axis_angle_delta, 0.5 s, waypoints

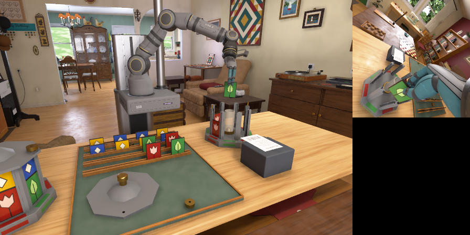R 426 321 233, 2 -4 -100, 82 -56 4, 0, tips 13 31 104, 18 45 105, 4 43 105. Base. Camera 1179 -257 381, -88 36 -32, 39 92 -2

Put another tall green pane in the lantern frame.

position: -0.1 0.2 -1.4; rotation: 0.81 -0.58 -0.09 0.2; gripper: 0.0; thumb: 0.0 1.1 -0.4; index: 0.0 -0.6 -0.3; middle: 0.0 -0.6 -0.3
base: 0.0 0.0 0.0
